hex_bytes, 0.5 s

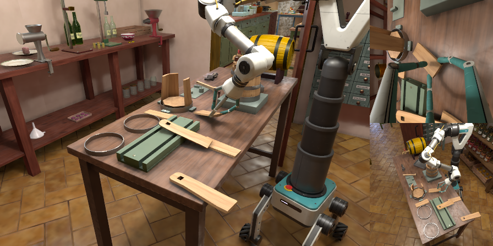R 130 464 1025, -33 82 47, 40 57 -72, 40, tips 0 -19 197, 29 9 199, -28 10 199. Base. Camera 517, 0 45 89, 100 0 0

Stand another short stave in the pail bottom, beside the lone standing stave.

7EA62C6E33638347ECDAD800800800800800800800800800800800800
